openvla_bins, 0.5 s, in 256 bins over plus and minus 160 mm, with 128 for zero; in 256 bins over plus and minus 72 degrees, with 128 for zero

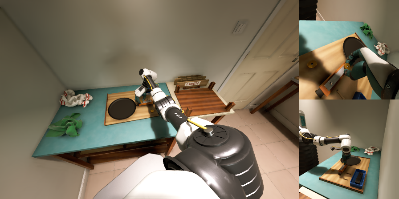R -69 11 827, 0 68 74, -83 40 -37, 18, tips 15 29 124, 24 62 125, 6 62 124, -10 41 57, -22 41 52. Base. Head -38 47. Camera 1493, 1 -67 -74

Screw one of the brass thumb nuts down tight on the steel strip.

128 128 128 128 183 188 2 130 137 123 127 122 126 128 123 126 128 129 127 128 129 127 128 128 128 128 128
